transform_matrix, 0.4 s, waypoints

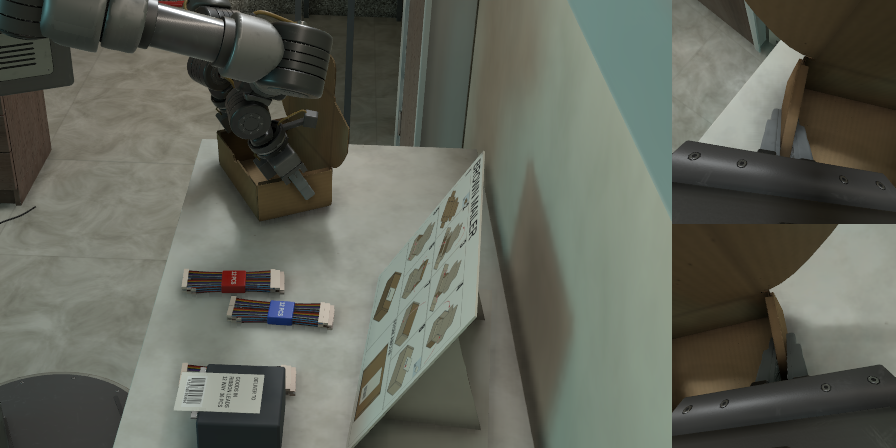R 533 -127 49, 52 -1 -86, -2 -100 0, 9. L 534 98 30, 48 -1 -87, 0 -100 1, 9. Base. Camera -102 -1604 1010, 36 76 -54, 91 -41 3
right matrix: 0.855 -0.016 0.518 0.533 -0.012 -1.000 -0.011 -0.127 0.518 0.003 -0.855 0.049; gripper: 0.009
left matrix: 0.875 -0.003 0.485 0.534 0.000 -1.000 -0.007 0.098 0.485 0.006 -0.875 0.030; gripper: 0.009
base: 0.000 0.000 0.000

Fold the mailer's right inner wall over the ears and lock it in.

right matrix: 0.857 -0.016 0.516 0.533 -0.015 -1.000 -0.008 -0.127 0.516 -0.001 -0.857 0.035
left matrix: 0.857 -0.005 0.516 0.536 -0.003 -1.000 -0.005 0.097 0.516 0.003 -0.857 0.026; gripper: 0.000
